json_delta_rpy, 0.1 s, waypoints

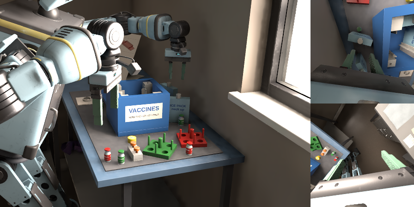R 304 -374 319, 0 0 -100, -25 -97 -1, 110. L 540 301 217, 0 0 -100, -100 6 0, 42. Base. Camera 408 -1329 715, 2 93 -36, 100 -1 3

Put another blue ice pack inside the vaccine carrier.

{"right": {"position": {"x": -1.0, "y": 3.1, "z": 0.6}, "rotation": {"roll": -0.2, "pitch": 0.0, "yaw": 0.0}}, "left": {"position": {"x": -2.6, "y": 1.9, "z": -0.2}, "rotation": {"roll": -0.1, "pitch": -0.2, "yaw": 0.1}}, "base": {"forward": 3.0, "left": -7.1, "turn_left": -1.6}}
